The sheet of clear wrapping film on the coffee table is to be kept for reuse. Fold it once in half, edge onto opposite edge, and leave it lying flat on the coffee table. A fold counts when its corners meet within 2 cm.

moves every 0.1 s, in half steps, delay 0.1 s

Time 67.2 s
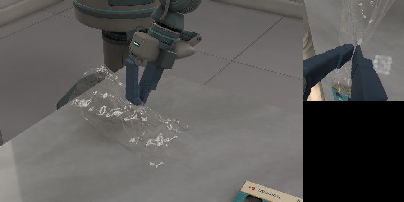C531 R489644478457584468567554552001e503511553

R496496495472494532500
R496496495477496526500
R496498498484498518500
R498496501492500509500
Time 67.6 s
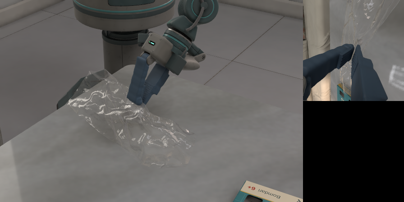C531 R489643477444568453553573544001e510517553

hold
hold
hold
hold
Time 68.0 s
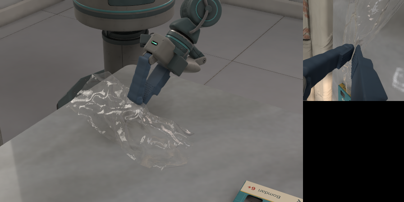C531 R489643477443567453552574543001e511517553

hold
R497498500
hold
hold
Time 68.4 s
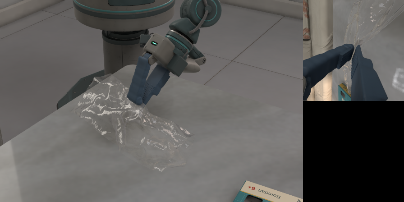C531 R489643476443567453552574543001e510517553

hold
hold
hold
hold
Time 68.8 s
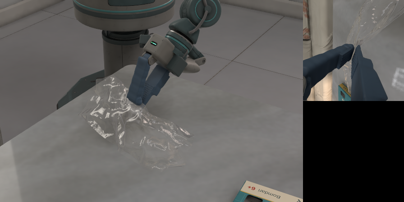C531 R489643477443567453552574543001e510517553

R498496501498500501500
hold
hold
hold
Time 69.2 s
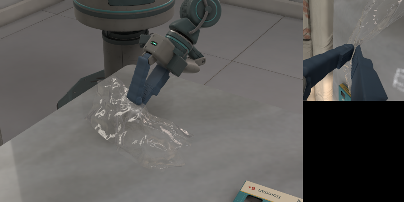C531 R489643477443567452552574542001e511518553

hold
hold
hold
hold
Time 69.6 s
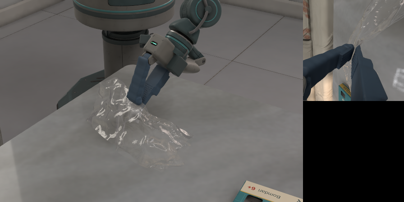C531 R489643477443567452552574542001e511518553

hold
hold
hold
hold
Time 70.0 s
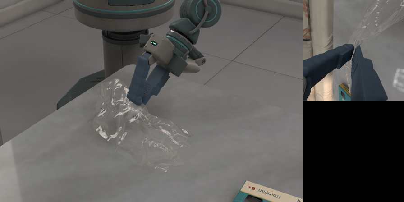C531 R489643477443567452552574542001e511518553

hold
hold
hold
hold
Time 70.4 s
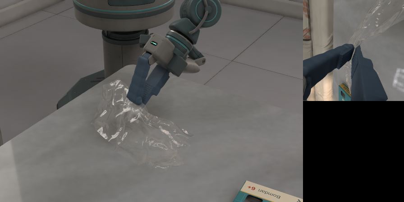C531 R489643477443567452552575542001e511518553

hold
hold
hold
hold
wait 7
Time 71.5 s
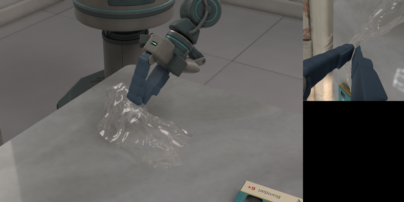C531 R489643477443567452552575542001e511518553

hold
hold
hold
hold
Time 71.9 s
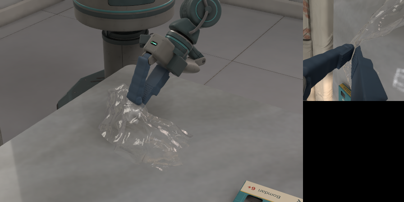C531 R489643477443567452552575542001e511518553

hold
hold
hold
R509506508
